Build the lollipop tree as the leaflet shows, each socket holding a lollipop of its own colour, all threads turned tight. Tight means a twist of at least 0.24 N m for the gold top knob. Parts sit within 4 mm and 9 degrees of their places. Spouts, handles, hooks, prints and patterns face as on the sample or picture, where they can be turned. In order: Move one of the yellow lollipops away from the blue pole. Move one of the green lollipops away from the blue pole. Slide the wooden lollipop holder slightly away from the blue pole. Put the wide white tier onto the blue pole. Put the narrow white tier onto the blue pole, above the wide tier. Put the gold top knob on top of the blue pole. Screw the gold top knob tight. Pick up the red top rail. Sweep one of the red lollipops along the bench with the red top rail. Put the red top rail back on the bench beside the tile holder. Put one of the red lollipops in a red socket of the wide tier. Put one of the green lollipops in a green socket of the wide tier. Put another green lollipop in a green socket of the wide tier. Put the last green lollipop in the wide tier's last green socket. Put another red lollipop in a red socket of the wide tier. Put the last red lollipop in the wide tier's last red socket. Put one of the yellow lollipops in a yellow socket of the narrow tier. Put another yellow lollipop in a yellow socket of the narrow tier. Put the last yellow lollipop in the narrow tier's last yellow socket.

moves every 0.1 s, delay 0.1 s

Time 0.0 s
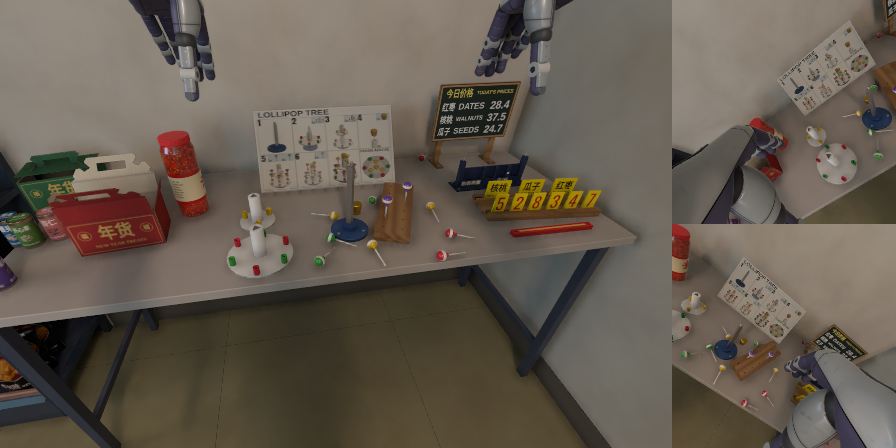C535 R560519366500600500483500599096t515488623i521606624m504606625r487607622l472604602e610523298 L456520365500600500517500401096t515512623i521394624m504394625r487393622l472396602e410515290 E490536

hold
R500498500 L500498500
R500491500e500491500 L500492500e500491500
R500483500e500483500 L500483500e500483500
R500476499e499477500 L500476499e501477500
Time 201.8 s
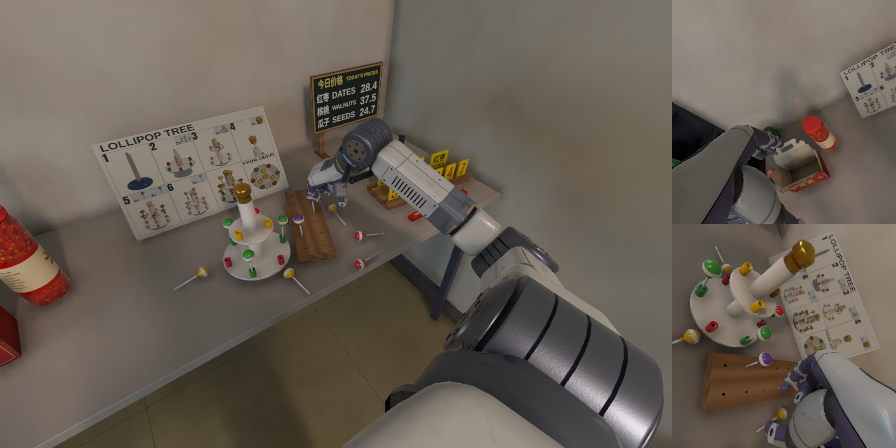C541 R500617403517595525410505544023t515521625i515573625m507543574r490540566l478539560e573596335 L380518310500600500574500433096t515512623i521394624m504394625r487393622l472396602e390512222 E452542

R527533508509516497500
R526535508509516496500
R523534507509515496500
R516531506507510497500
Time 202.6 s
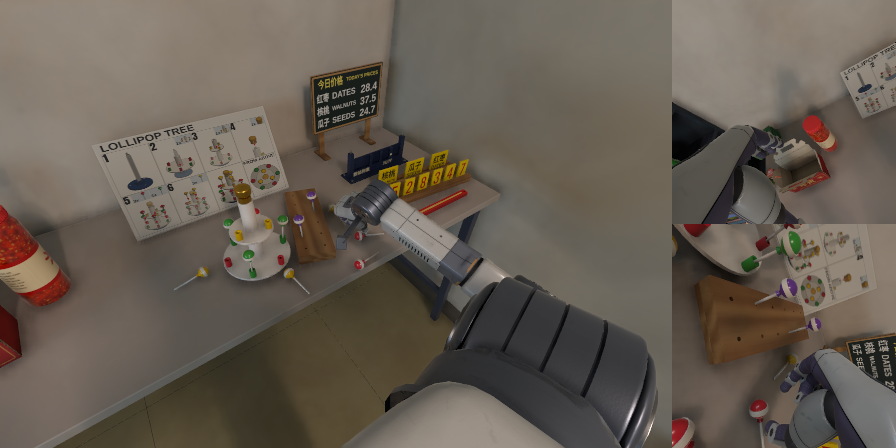C541 R515640408532588534428499569023t515521625i515573625m507543574r490540566l478539560e577608320 L380518310500600500574500433096t515512623i521394624m504394625r487393622l472396602e390512222 E452542

hold
R500499500
hold
hold
R500499500
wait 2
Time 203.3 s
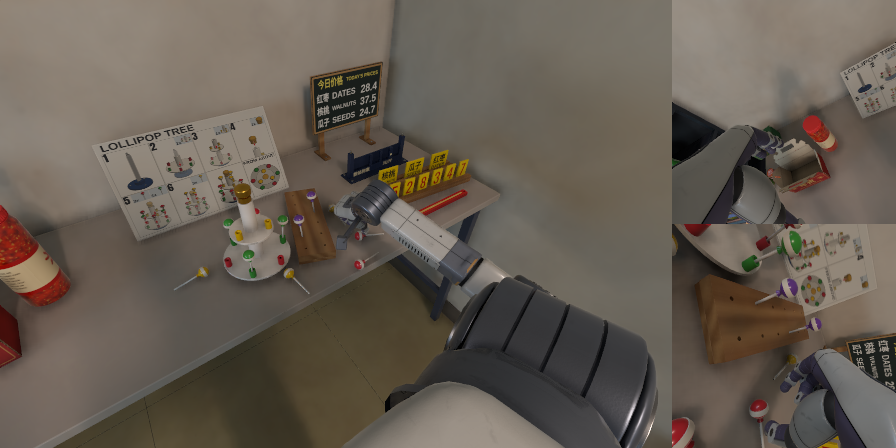C541 R515640408532588534428500569023t515521625i515573625m507543574r490540566l478539560e577608320 L380518310500600500574500433096t515512623i521394624m504394625r487393622l472396602e390512222 E452542

hold
R502509502
R504518503
R504521504
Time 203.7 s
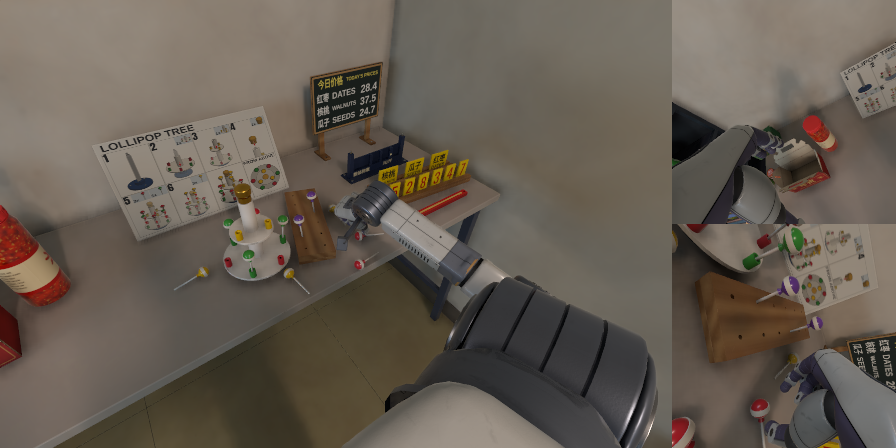C541 R516642409532588534428500569023t515521625i515573625m507543574r490540566l478539560e577608320 L380518310500600500574500433096t515512623i521394624m504394625r487393622l472396602e390512222 E452542

R503519504
R502515503
R502510501
R502505501
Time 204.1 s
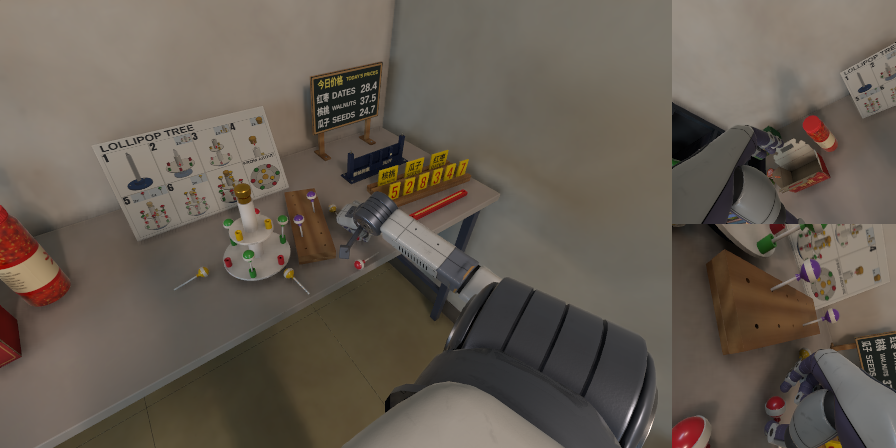C541 R517649410532588534428500569023t515521625i515573625m507543574r490540566l478539560e576610318 L380518310500600500574500433096t515512623i521394624m504394625r487393622l472396602e390512222 E452542

R500502500
hold
hold
hold
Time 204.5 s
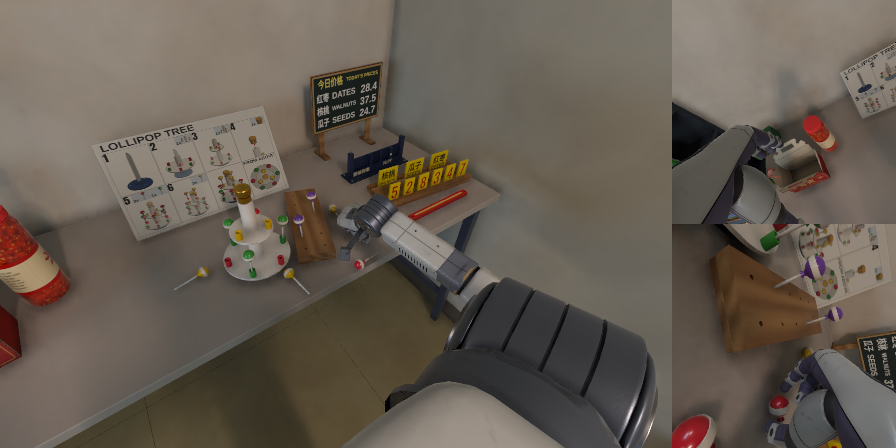C541 R517650410532588534428500569023t515521625i515573625m507543574r490540566l478539560e576610318 L380518310500600500574500433096t515512623i521394624m504394625r487393622l472396602e390512222 E452542

hold
Rt500506500i500495500
hold
Rt500505500i500495500
Rt500505500i500495500
Rt500505500i500495500
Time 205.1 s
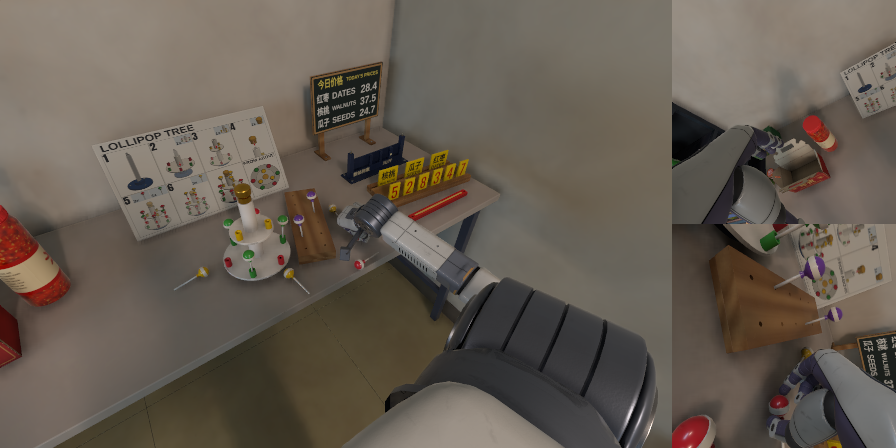C541 R517650410532588534428500569014t515526625i515568626m507543574r490540566l478539560e576610318 L380518310500600500574500433096t515512623i521394624m504394625r487393622l472396602e390512222 E452542

Rt500505500i500495500
Rt500503499i500496499m500500499
Rt500507497i501492497m500500497r500500498l501500498
R500494500t500508497i501491497r500500497
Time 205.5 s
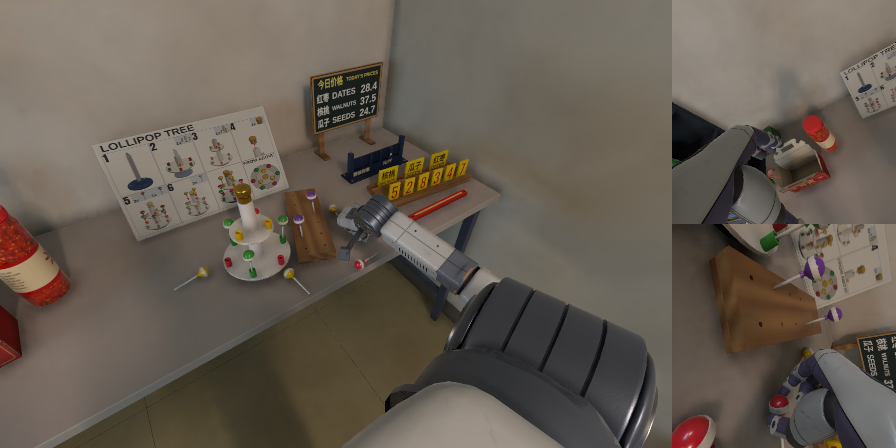C541 R517650410532588534428500569011t515528625i515566626m507543574r490540566l478539560e576610318 L380518310500600500574500433096t515512623i521394624m504394625r487393622l472396602e390512222 E452542

R499484499499501501500t501510498i501491498m500500497r500500497l501500497
R496475497499502506500m500500497r500500497
R490474493498503512500m500500497r500500497l501500498
R485477490497503517500m500500497r500500497l500500498
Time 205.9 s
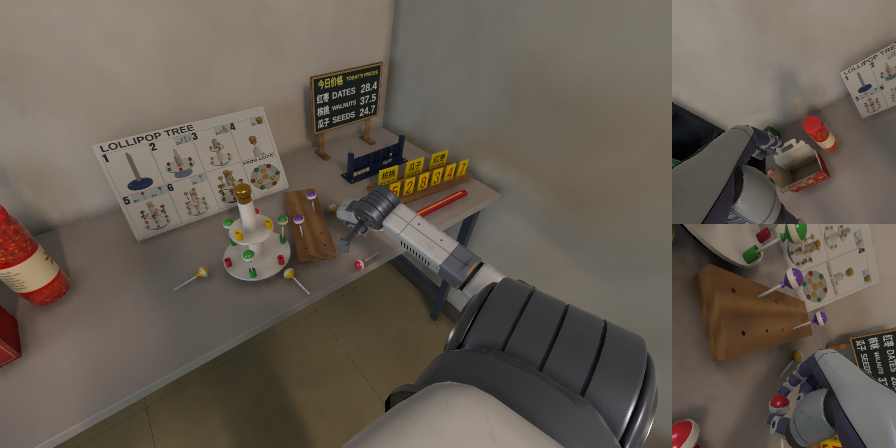C541 R516643409528590533429496570011t515529624i515565625m507544570r490540562l479539556e577609319 L380518310500600500574500433096t515512623i521394624m504394625r487393622l472396602e390512222 E452542

R482480488496504519500
R481482488496504519500t500509498m500500497r500501497l500500498
R480483487496504519500
R480484487497504519500m500500497r500501498l500501498
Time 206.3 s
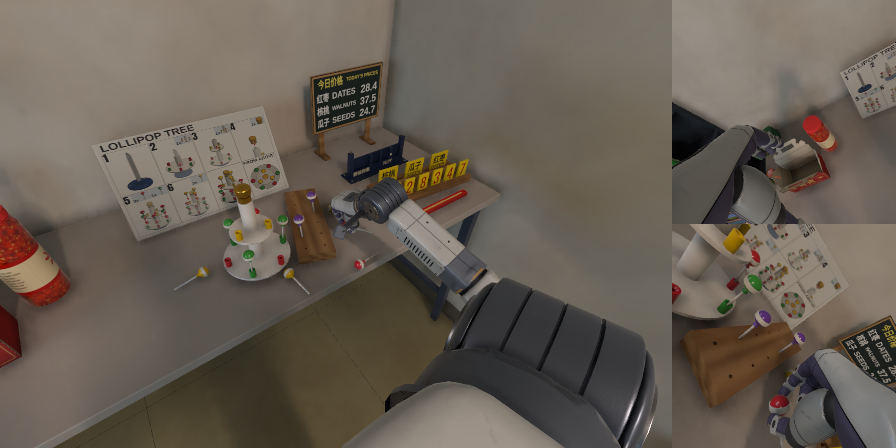C541 R507635404504596527436482575011t515529625i515565625m507544566r490540559l479539554e576612315 L380518310500600500574500433096t515512623i521394624m504394625r487393622l472396602e390512222 E452542

R480485487497504519500
R479485486497504519500
R479486486497504519500m500501498r499501499l500501499
R479487487498504519500
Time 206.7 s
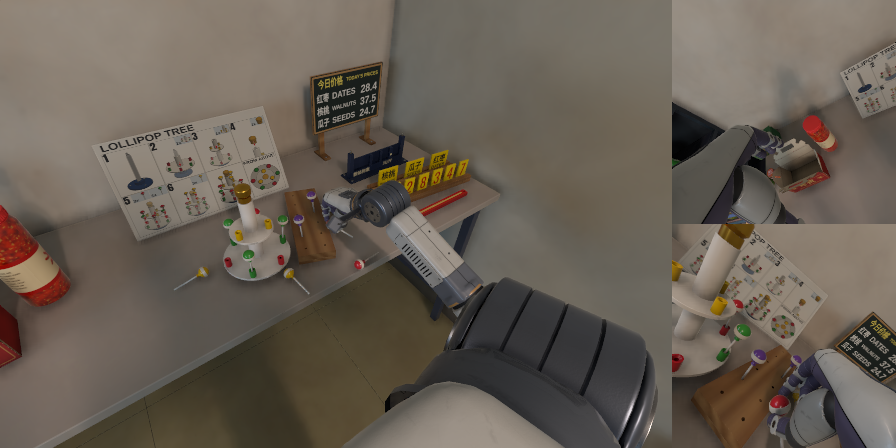C541 R498628398479595524447469579011t515529625i515565625m507544564r490541557l478540552e571618310 L380518310500600500574500433096t515512623i521394624m504394625r487393622l472396602e390512222 E452542

R478487487498504519500
R479487487498504519500r500502499l500501499
R479487486497503520500
R479488486497503520500
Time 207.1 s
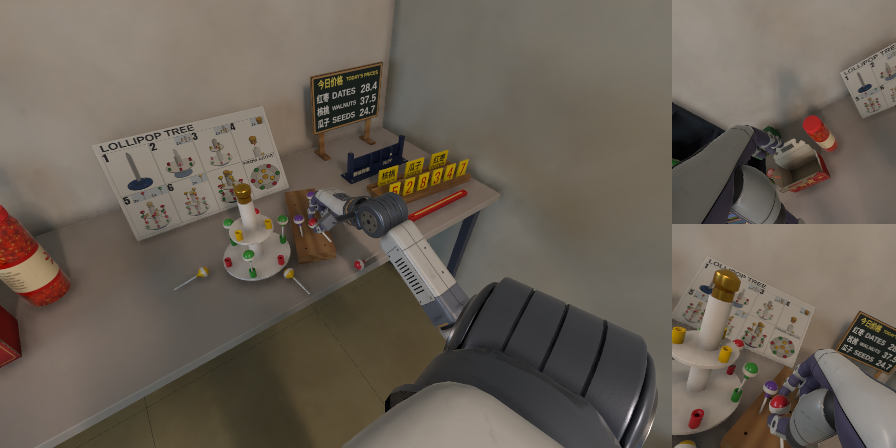C541 R488622393455586523462458583011t515529625i515565625m507545562r490542556l478542551e565625303 L380518310500600500574500433096t515512623i521394624m504394625r487393622l472396602e390512222 E452542

R479489486498503519500
R479490486498503519500
R478491486498503519500
R478493486499503519500
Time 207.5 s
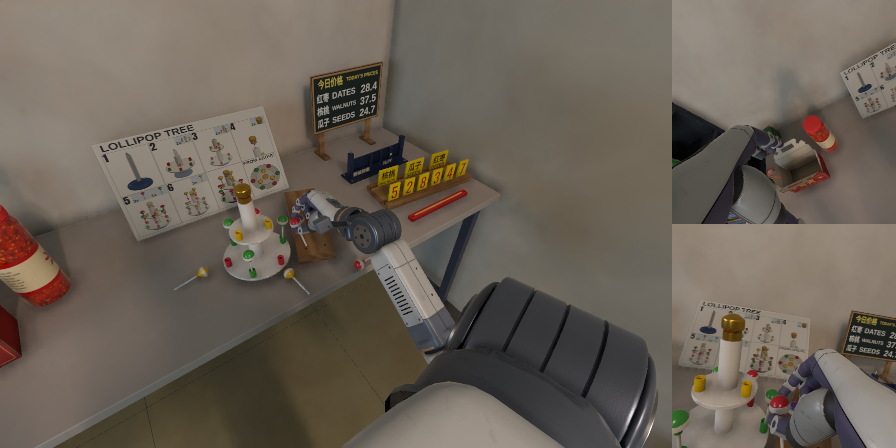C541 R478617387434571523479453586011t515529625i515565625m507545562r490543556l478542551e556631294 L380518310500600500574500433096t515512623i521394624m504394625r487393622l472396602e390512222 E452542

R477495485499503519500e484509477
R482501488499502515500e498504484
R491511494499501508500e512499493
R498515498500500503500e515496499
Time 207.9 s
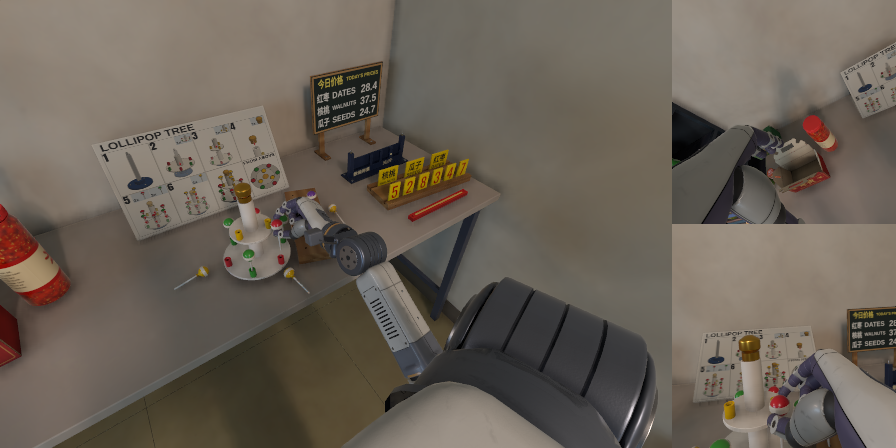C541 R469615382420554525493451587011t515529625i515565625m507545562r490543556l478542551e550634285 L380518310500600500574500433096t515512623i521394624m504394625r487393622l472396602e390512222 E452542

R500509500500500501500e510498501
Re503499501
hold
hold
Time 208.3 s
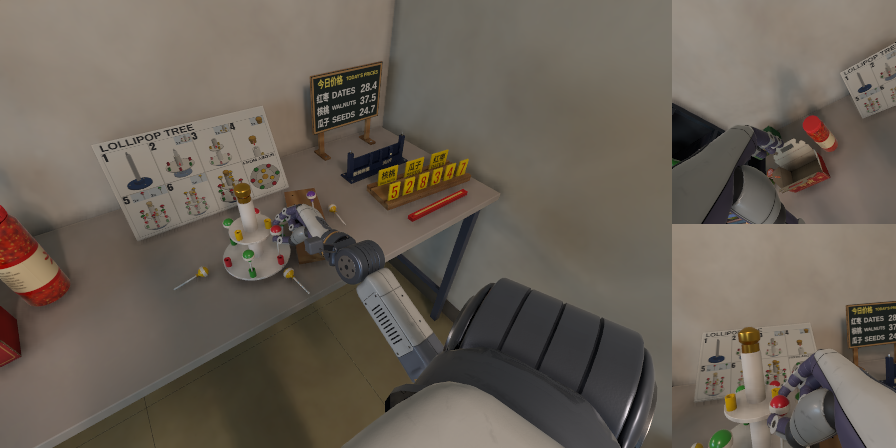C541 R469618382419553525494451587011t515529625i515565625m507545562r490543556l478542551e554633285 L380518310500600500574500433096t515512623i521394624m504394625r487393622l472396602e390512222 E452542

hold
hold
R500501500
hold
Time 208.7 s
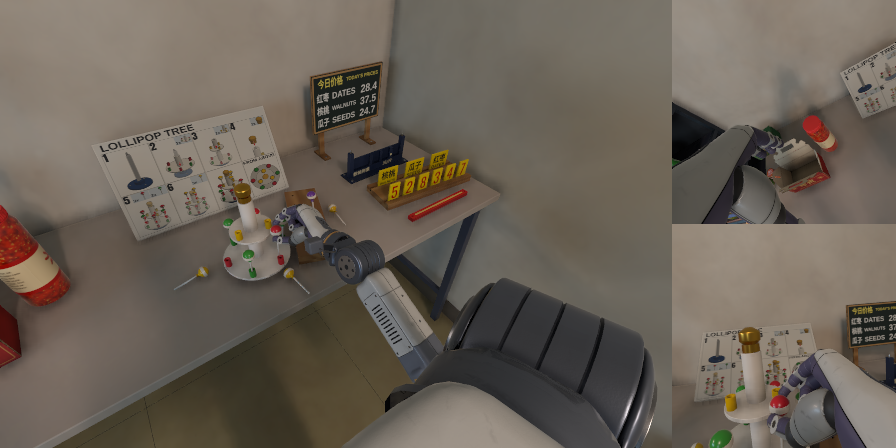C541 R469619382419553525494451587011t515529625i515565625m507545562r490543556l478542551e553633285 L380518310500600500574500433096t515512623i521394624m504394625r487393622l472396602e390512222 E452542

hold
hold
R501503499503500500500
R501505499505500499500
R501507499504500499500
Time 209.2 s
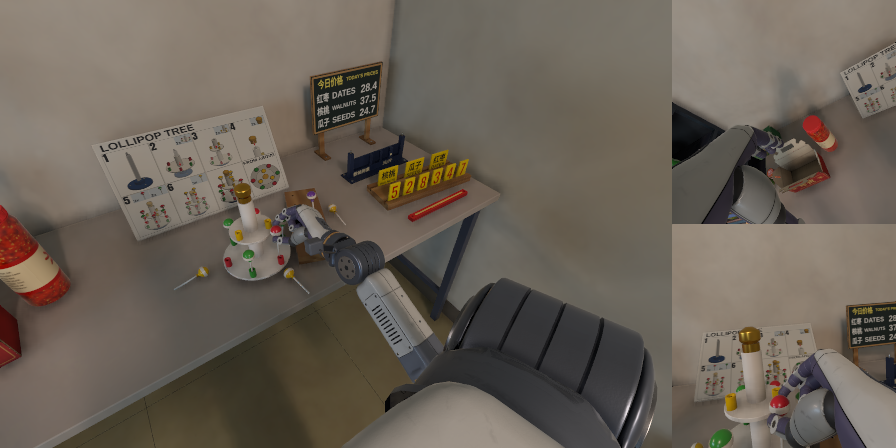C541 R469619381419553525494449586011t515529625i515565625m507545562r490543556l478542551e554633284 L380518310500600500574500433096t515512623i521394624m504394625r487393622l472396602e390512222 E452542

R500507500
R500507500
R500505500
R500504500
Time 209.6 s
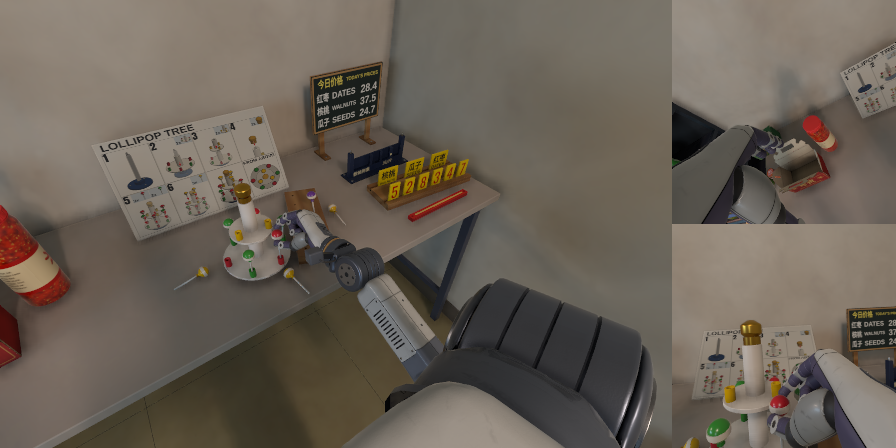C541 R469622381419553527494446584011t515529625i515565625m507545562r490543556l478542551e556633284 L380518310500600500574500433096t515512623i521394624m504394625r487393622l472396602e390512222 E452542

hold
hold
hold
R500505500
R500509499501500501500
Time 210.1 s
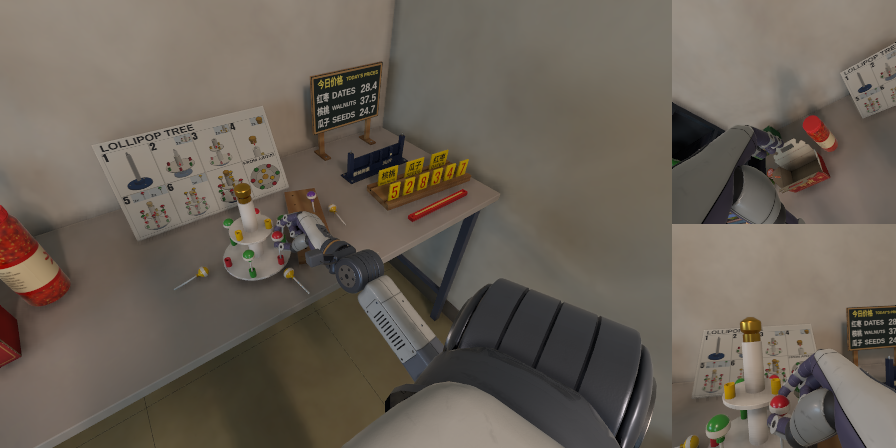C541 R469623381419553527494446584011t515529625i515565625m507545562r490543556l478542551e556633284 L380518310500600500574500433096t515512623i521394624m504394625r487393622l472396602e390512222 E452542

R502510498503500504500
R505508496505500506500t499509498
R505505497504500505500
hold
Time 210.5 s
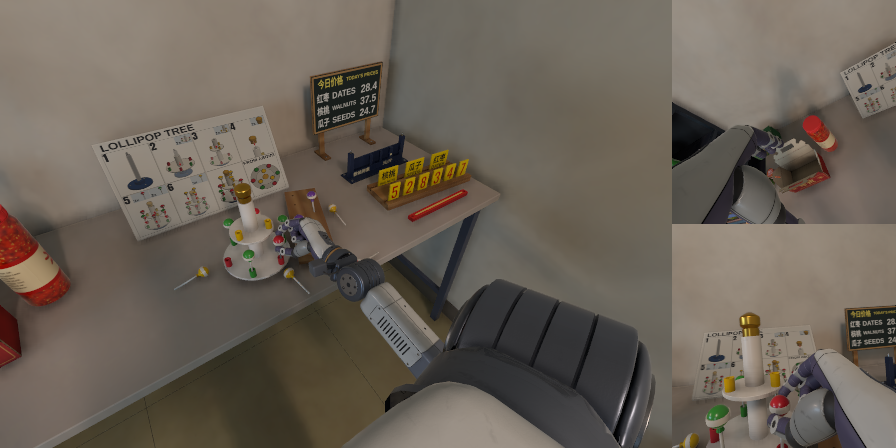C541 R470626381417548529496443582011t515529625i515565625m507545562r490543556l478542551e561631283 L380518310500600500574500433096t515512623i521394624m504394625r487393622l472396602e390512222 E452542

hold
hold
R497485502497500496500
R495473504495500493500
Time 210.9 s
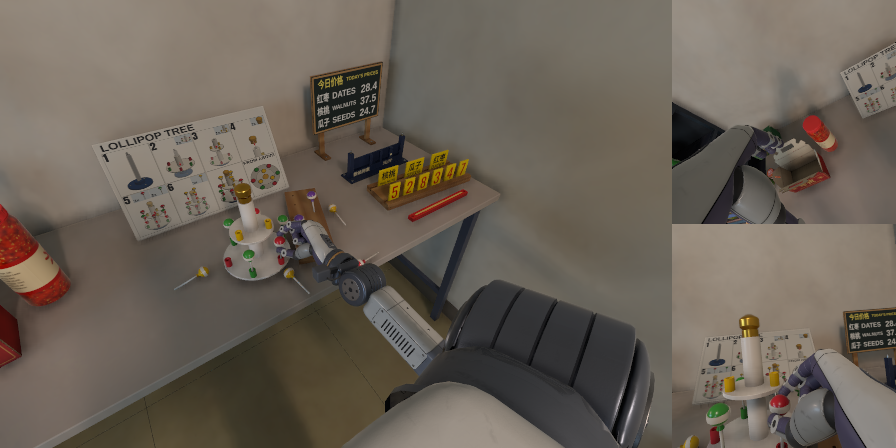C541 R470626380416545530497442581011t515529625i515566626m507545562r490543556l478542551e563631284 L380518310500600500574500433096t515512623i521394624m504394625r487393622l472396602e390512222 E452542

R496476503496500495500
R499492501
hold
hold
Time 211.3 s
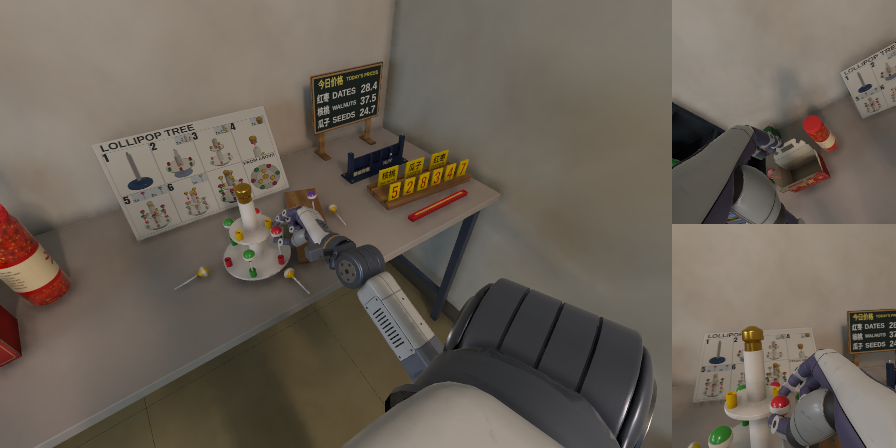C541 R469619381419552527493446584011t514529625i515566626m507545562r490543556l478542551e555633284 L380518310500600500574500433096t515512623i521394624m504394625r487393622l472396602e390512222 E452542

R500502501499500501500
R500504501498500501500
R500505500
R500506500
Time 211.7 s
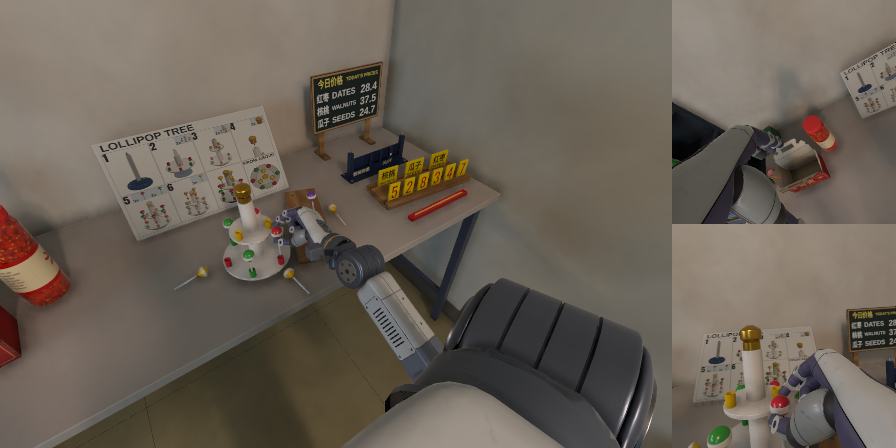C541 R469620381419552527494447585011t514529625i515566626m507545562r490543556l478542551e555633284 L380518310500600500574500433096t515512623i521394624m504394625r487393622l472396602e390512222 E452542

R500507500
R500505500
R500503500
hold
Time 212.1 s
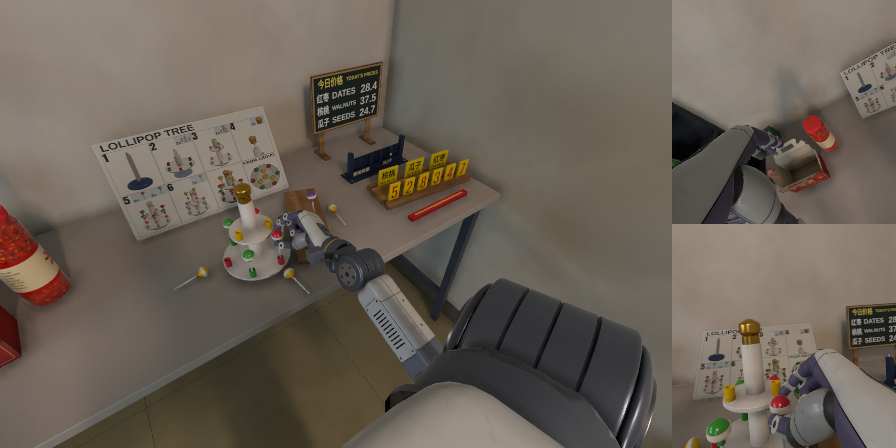C541 R469622381419552526494448585011t514529625i515566626m507545562r490543556l478542551e556633284 L380518310500600500574500433096t515512623i521394624m504394625r487393622l472396602e390512222 E452542

hold
hold
R500505500
R500510500500500501500
R502511498503500504500
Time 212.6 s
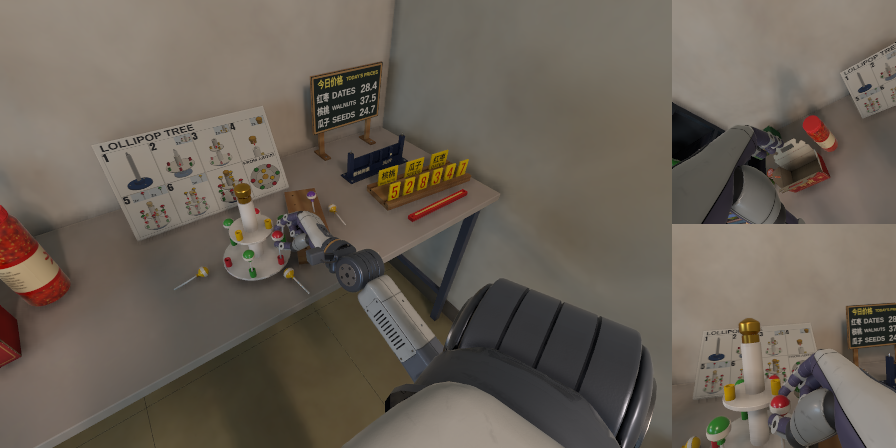C541 R469623381419552526494448585011t514529625i515566626m507545562r490543556l478542551e556633284 L380518310500600500574500433096t515512623i521394624m504394625r487393622l472396602e390512222 E452542

R505508496505500506500
R505505497504500505500t501509498
hold
hold
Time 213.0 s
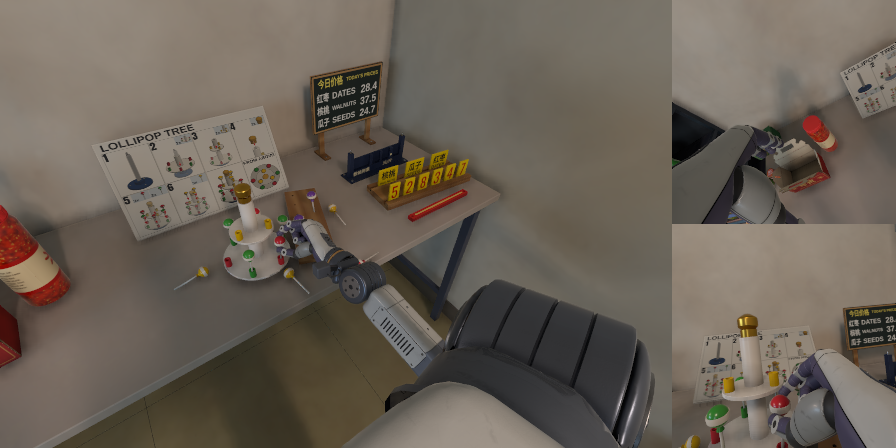C541 R470626380416545529498443582011t514529625i515566626m507545562r490543556l478542551e562631284 L380518310500600500574500433096t515512623i521394624m504394625r487393622l472396602e390512222 E452542

hold
hold
Re505498503
Re510496507
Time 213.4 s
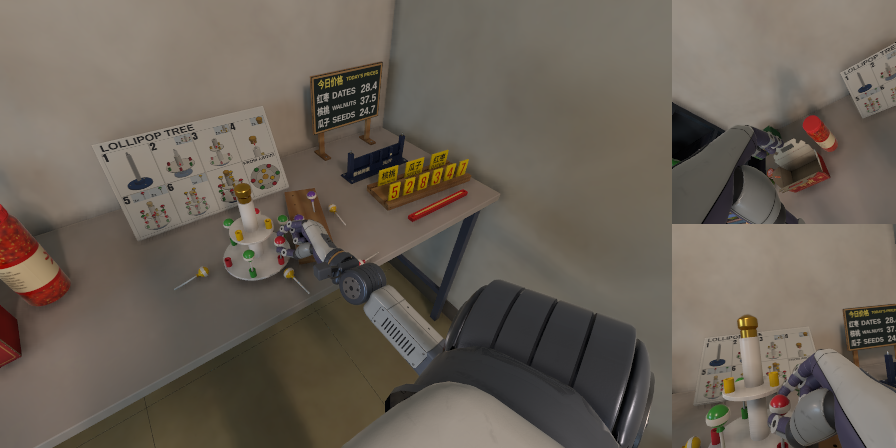C541 R470626380415545529498443582011t515529625i515566626m507545562r490543556l478542551e563631284 L380518310500600500574500433096t515512623i521394624m504394625r487393622l472396602e390512222 E452542

Re512494509
Re511494508
Re510494507
Re509495507
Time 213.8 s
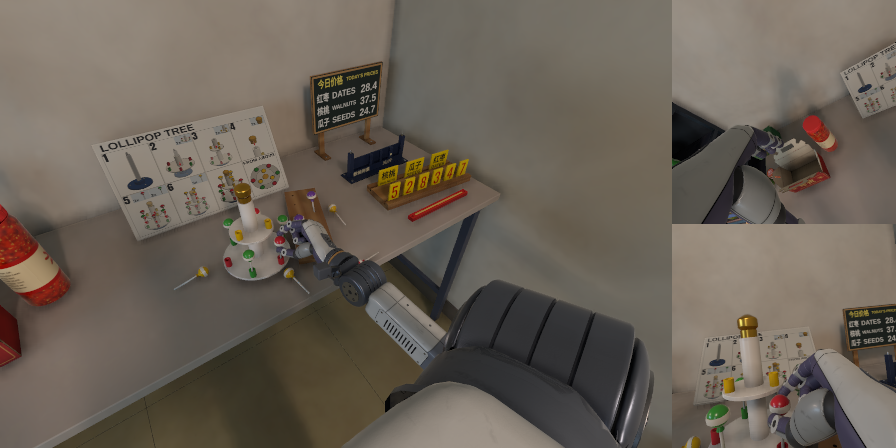C541 R470626380415545529498443582011t515529625i515566626m507545562r490543556l478542551e567629287 L380517310500600500574500433096t515512623i521394624m504394625r487393622l472396602e390512222 E452542

Re508495507
Re508495506
Re507495506
Re507495506
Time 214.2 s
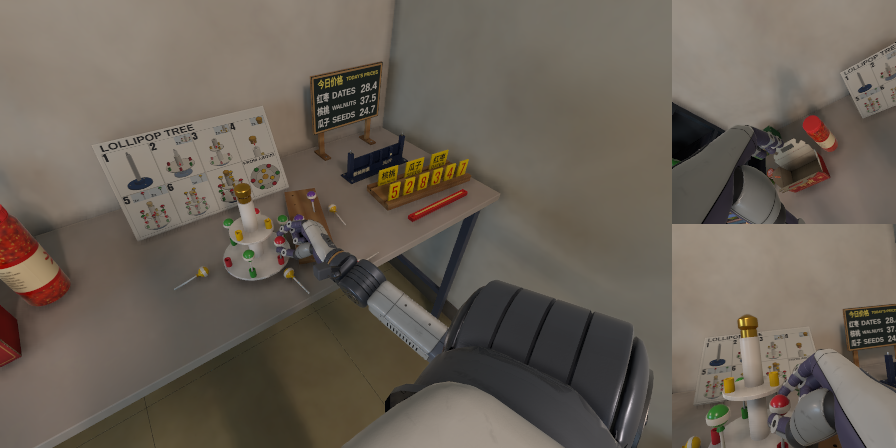C541 R470626380415545529498443582011t515529625i515566626m507545562r490543556l478542551e570626290 L380518310500600500574500433096t515512623i521394624m504394625r487393622l472396602e390512222 E452542

Re507495506
Rt500505499i501495499
R501500500t500501500i500499500
R502500499t500498500i500502500
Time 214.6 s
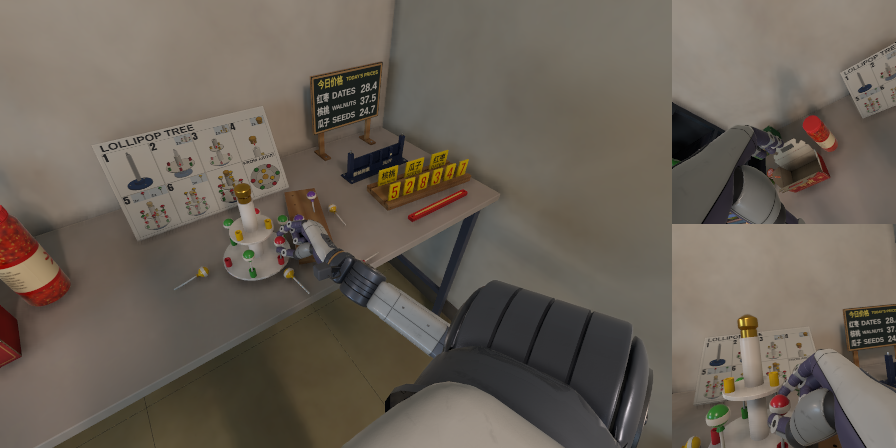C541 R470626380415545529498443582011t515529625i515566626m507545562r490543556l478542551e573625292 L380518310500600500574500433096t515512623i521394624m504394625r487393622l472396602e390512222 E452542

R502499499t500496500i500504500
R505497498500501500500t500491500i500508500m500499502r500499502l500499501e506497500
R511494497499502500500i500507500m500499506r500497503l500498504e510496496
R516492495497506500500t500496500i500502500r500498506l501498506e508499487
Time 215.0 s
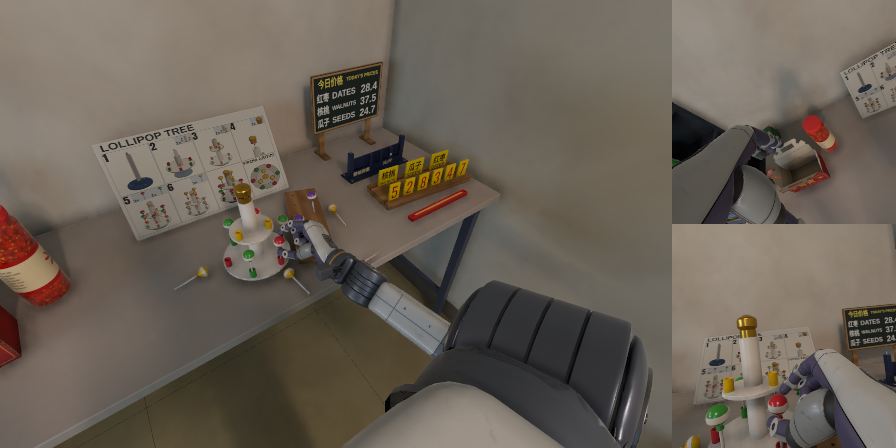C541 R472626380416545529498443582018t515524625i515571626m507544563r490543556l478542551e574624292 L380518310500600500574500433096t515512623i521394624m504394625r487393622l472396602e390512222 E452542

R517494494494512500500i500499499m499500506r500500504l501499504e497507475
R516497495493517500500m499500506r500500503e486513468
R516500495492519500500r500500502l500500502
R516501496492519501500r500500502
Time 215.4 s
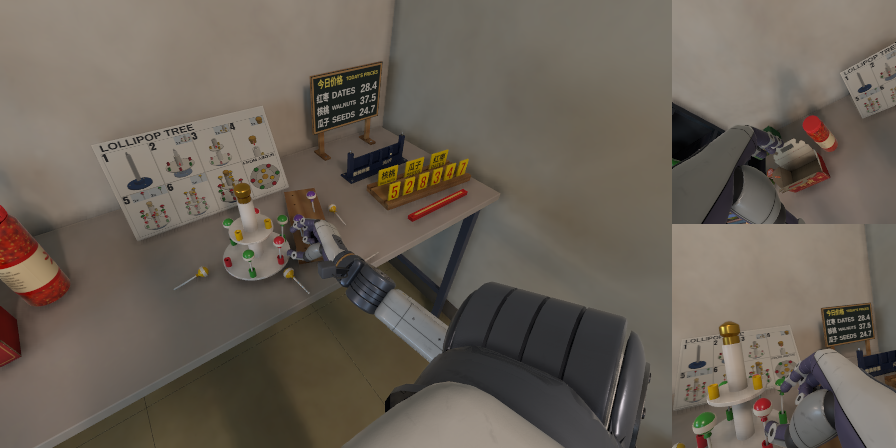C541 R478624378421548538511449586023t515520625i515574625m506543571r490541562l478540556e574626283 L380517310500600500574500433096t515512623i521394624m504394625r487393622l472396602e390512222 E452542

R516503497492518501500m500500502r500500502e474513471
R515503498493518502500r500500502l501500501e480508480
R515503498493519502500e485505487
R515504498493519502500r500500502e488504492
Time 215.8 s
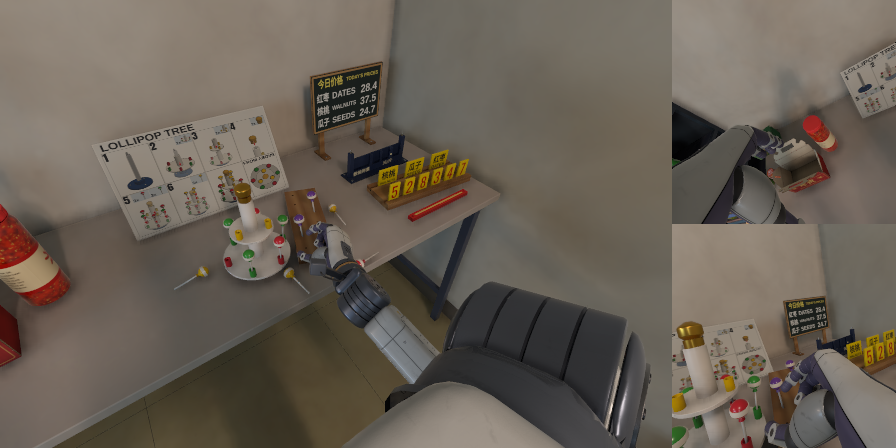C541 R486625377432551552535459585023t515520625i515574625m506543574r490541564l478540558e564631272 L380517310500600500574500433096t515512623i521394624m504394625r487393622l472396602e390512222 E452542

R515504498493519502500l500499501e490504497
R514504498494519503500e492503501
R514505498494519503500e493503505
R514505499494518503500e494502509
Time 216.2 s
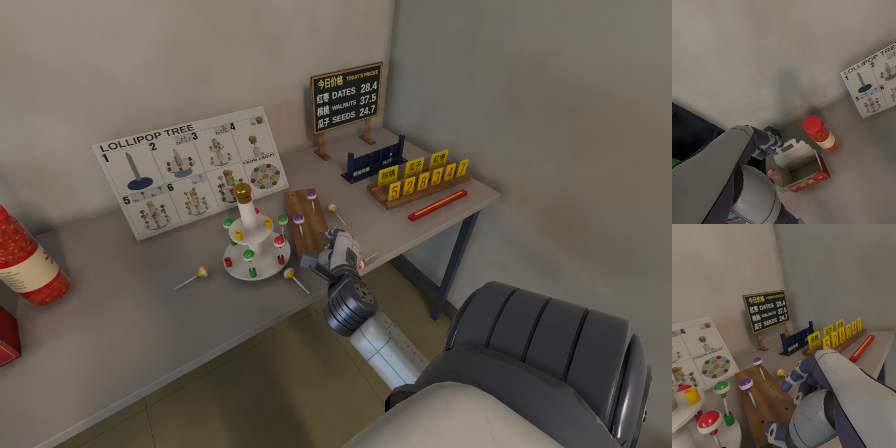C541 R493626377446555564558469575023t515520625i515574625m506543574r490541566l479539559e560632270 L380518310500600500574500433096t515512623i521394624m504394625r487393622l472396602e390512222 E452542

R515505499494519503500e494502513
R514505499495519504500e494502516
R514505499495519504500e495501518
R514505499495519504500e494501519
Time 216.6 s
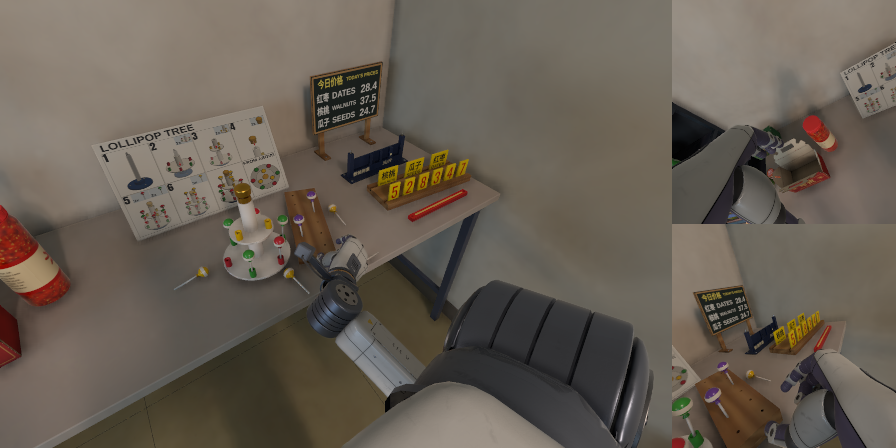C541 R499629376462558572578478559023t515520625i515574625m506543574r490541566l478539560e557633274 L380518310500600500574500433096t515512623i521394624m504394625r487393622l472396602e390512222 E452542

R515505500495519504500e489502515
R514506500496519505500e488502515
R514506500496519505500e485502512
R514506500496519505500e479503507
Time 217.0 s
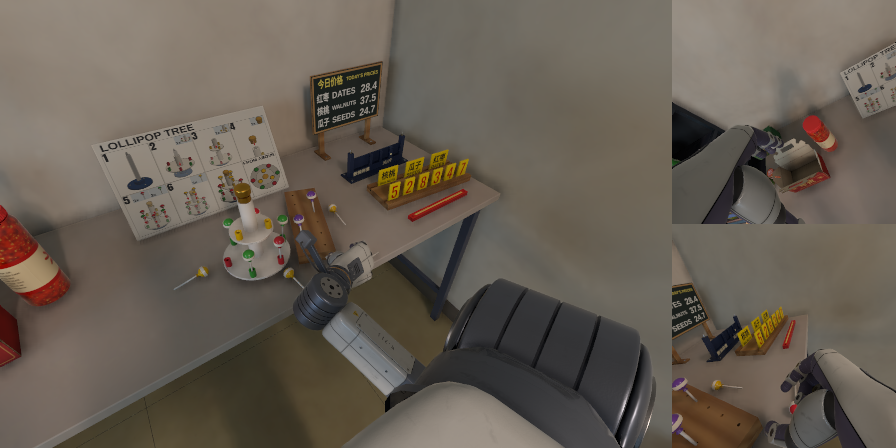C541 R506631376478560577592487536023t515520625i515574625m506543574r490541566l478539560e554634281 L380517310500600500574500433096t515512623i521394624m504394625r487393622l472396602e390512222 E452542

R513507500497520505500e474504502
R512508501497519505500
R512509502497519504500
R511512504498517504500
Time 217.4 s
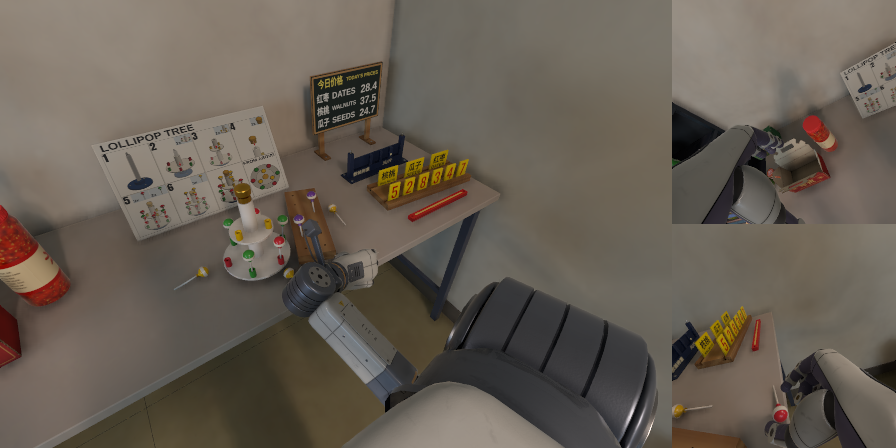C541 R512634376495563578599495510023t515520625i515574625m506543574r490541566l478539560e545635283 L380518310500600500574500433096t515512623i521394624m504394625r487393622l472396602e390512222 E452542

R507516507499513503500
R503516507499507502500
R501509504500503501500
hold
